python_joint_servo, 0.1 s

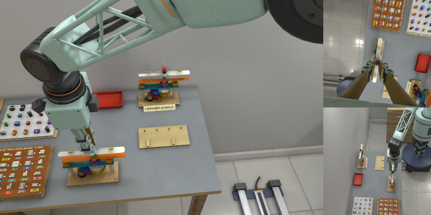R joints 57 50 76 0 54 -27, 537 -786 205, -1 0 -100, -50 -86 0, 14. Torso joints 155. Base. Camera 600 -331 879, -37 -51 -78, -81 58 1
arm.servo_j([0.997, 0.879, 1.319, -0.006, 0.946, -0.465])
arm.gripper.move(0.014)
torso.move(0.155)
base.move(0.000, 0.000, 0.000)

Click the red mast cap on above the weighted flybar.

arm.servo_j([0.997, 0.878, 1.317, -0.006, 0.949, -0.465])
arm.gripper.move(0.028)
